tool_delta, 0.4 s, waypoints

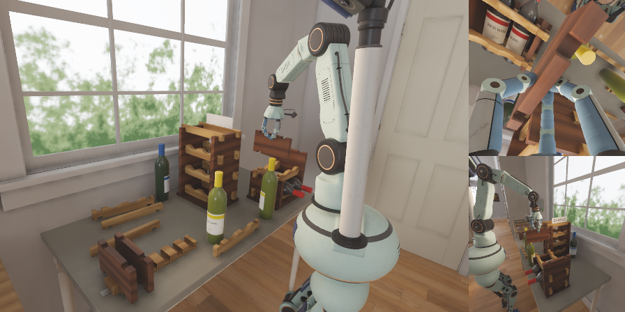R 200 281 1230, 0 100 2, -64 2 -77, 11, tips 0 -24 146, 3 6 146, -8 6 143. Base. Camera 663, 2 30 95, 100 -7 0

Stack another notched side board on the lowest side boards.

R474467584501501497489t500521490i485480485m514490490 B500500500
